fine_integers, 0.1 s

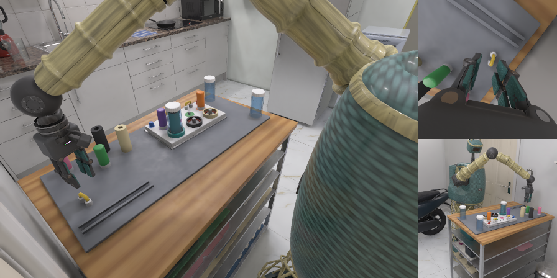R 709 257 115, 0 0 -100, -9 100 0, 34. Base. Camera 168 403 546, 47 -65 -60, -82 -57 -2
70900,25704,11467,1440,-31360,65,3377,0,0,0

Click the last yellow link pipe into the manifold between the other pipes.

70975,27274,9342,2173,-31366,-56,3377,-4,2,-2
